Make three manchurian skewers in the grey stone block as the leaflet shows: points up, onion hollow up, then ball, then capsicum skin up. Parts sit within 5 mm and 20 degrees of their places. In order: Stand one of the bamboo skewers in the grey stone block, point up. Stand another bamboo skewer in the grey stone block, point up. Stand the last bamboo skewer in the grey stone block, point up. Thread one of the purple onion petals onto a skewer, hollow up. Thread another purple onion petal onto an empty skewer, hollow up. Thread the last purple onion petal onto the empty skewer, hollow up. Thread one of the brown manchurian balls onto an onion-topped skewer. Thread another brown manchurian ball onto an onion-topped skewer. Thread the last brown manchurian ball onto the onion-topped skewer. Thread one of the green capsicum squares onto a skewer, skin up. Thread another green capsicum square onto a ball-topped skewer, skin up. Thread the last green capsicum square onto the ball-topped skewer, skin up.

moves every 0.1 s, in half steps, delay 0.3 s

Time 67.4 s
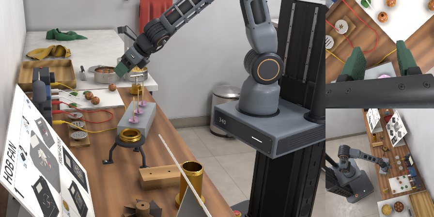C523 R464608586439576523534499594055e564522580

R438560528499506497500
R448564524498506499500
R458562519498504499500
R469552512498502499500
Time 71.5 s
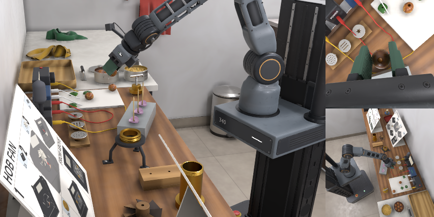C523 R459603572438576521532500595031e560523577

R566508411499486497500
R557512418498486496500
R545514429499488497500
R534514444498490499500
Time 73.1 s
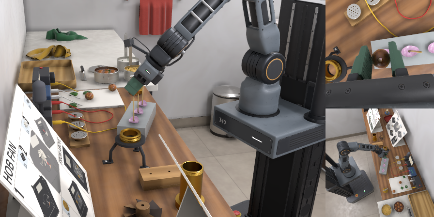C523 R478608540438578508513500599031e570521571

R501572498
R501564498
R502552501
R502540501
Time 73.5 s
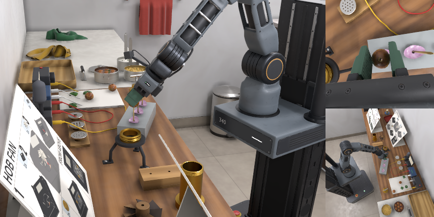C523 R478619540438578508513500599031e565523568

R500522500
hold
hold
R500500500501500498514
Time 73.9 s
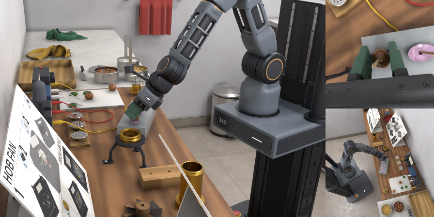C523 R478629540438578508513500599031e558526564

hold
R500500500500500500500
hold
hold
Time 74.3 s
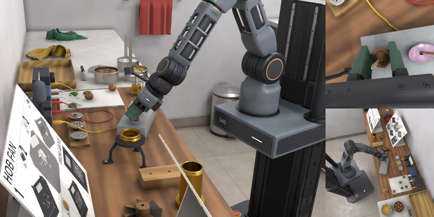C523 R478629540438578508513500599031e557526564

hold
R503496499
R513476498
R523448497
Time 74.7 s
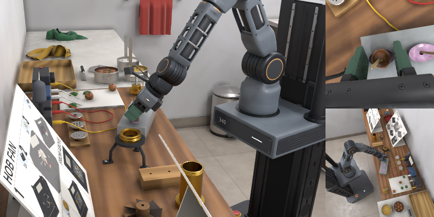C523 R478629540438578508513500599045e557526564

R527420505500502500500
R524408519500504500500
R498418546502510501500
R468438572502514501500
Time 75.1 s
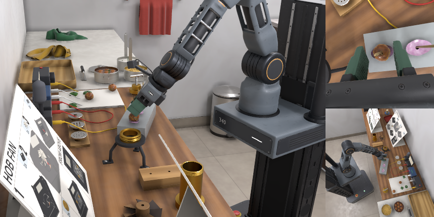C523 R481622540438578508513500599045e562524566

R442466587501518498500
R432488592501518498500
R427500593502518501500
R426502591501518503500
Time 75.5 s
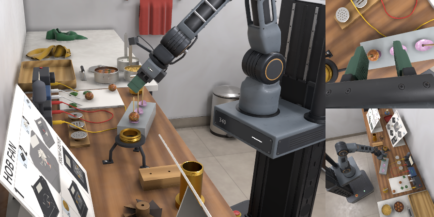C523 R479607550438578513521500598045e572520573

R426502591501518503500
R423504591502518504500
R426510591502516504500
R429514586502516504500
